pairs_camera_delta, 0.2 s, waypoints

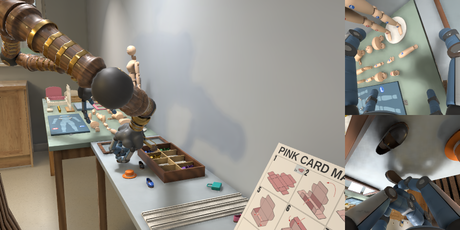R -226 186 1374, -43 77 47, -84 -15 -53, 0, tips 0 35 114, 2 -2 172, 0 -8 139, -18 1 181. L -386 -46 1762, 38 66 64, 70 24 -67, 195, tips 0 110 179, 110 0 179, 0 -110 179, -110 0 179. Base. Camera 500, 0 -98 -21

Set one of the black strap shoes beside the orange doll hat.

R: position x=+0 y=+4 z=+1 thumb thumb_x=+0 thumb_y=-1 thumb_z=+6 index index_x=-10 index_y=+1 index_z=-7 middle middle_x=+1 middle_y=-8 middle_z=-12 ring ring_x=+19 ring_y=-1 ring_z=-11 | L: rotation rx=+0.1 ry=+0.0 rz=+0.0 | base forward=+0 left=+0 turn_left=+0.0
